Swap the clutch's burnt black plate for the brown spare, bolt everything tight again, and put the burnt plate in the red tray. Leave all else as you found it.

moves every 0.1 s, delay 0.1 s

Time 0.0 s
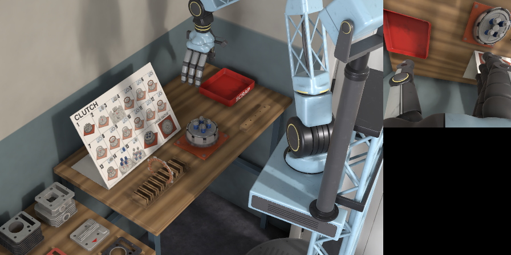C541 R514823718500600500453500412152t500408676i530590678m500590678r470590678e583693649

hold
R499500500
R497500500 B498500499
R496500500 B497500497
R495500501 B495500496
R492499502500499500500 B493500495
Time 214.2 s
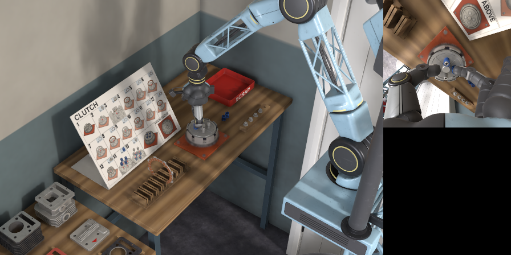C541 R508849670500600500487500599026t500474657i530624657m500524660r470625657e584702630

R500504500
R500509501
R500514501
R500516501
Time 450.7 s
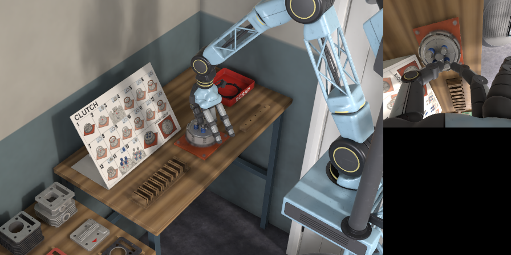C541 R516848665500600500561500420014t500480676i530625657m500518678r470625657e587698623

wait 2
Rt500503500m500498500
R500501501t500504500m500496500
hold
Rt500499500m500501500
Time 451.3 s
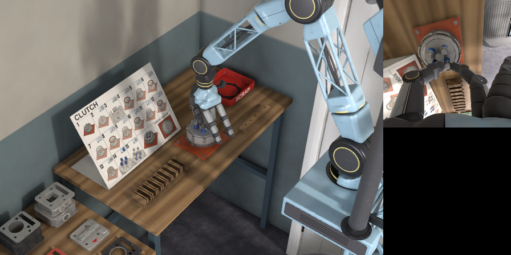C541 R515848665500600500561500420010t500483676i530625657m500516678r470625657e587698623

R500500500t500502499i500499501m500495498r500498502
R500500500499503500500t500504498i500496503m500493497r500495504
R500500500499519500500i500494505r500494505
R500500500500537500500i500494505r500494505
R500500500500548500500t500505498i500492506m500492497r500492506
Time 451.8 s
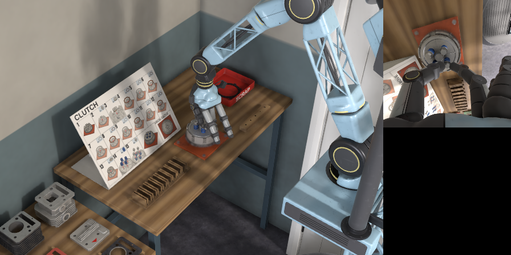C541 R515848665500600499553500415009t500483675i530621660m500515677r470621660e587698623

R500500500500550500500i500492506m500491497r500492506e489500484
R500500500500550500500t500506498i500492506m500491497r500492506
R500500500500550500500t500507498i500492505m500489496r500492505
R500500500500550500500t500508497i500492505m500489496r500492505
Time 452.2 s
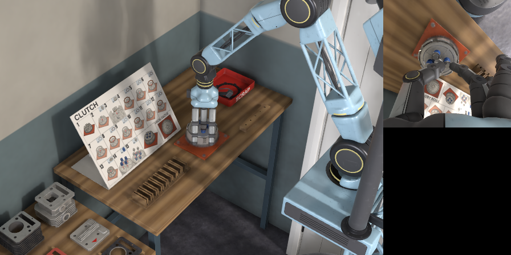C541 R515848665500600500487500401008t500483675i530613666m500515677r470612667e583698617

R500501500500550500500t500509497i500492505m500488495r500493504
R500501500500550499500i500492505m500487495r500492504
R500500500500550499500i500493504r500493504
R500500500500549500500r500493503e488502484
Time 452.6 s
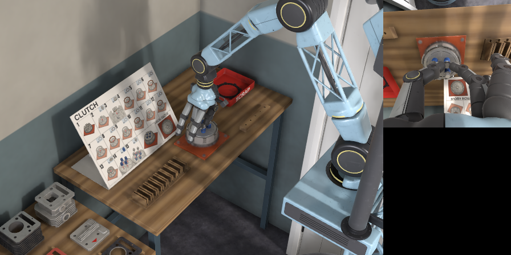C541 R515848665500600500425500434007t500484675i530604672m500514677r470604672e579698612

R500500500500549500500i500497501r500494503
R500500500500550500500i500497501
R500501500500550500500
R500500500500550500500i500497501
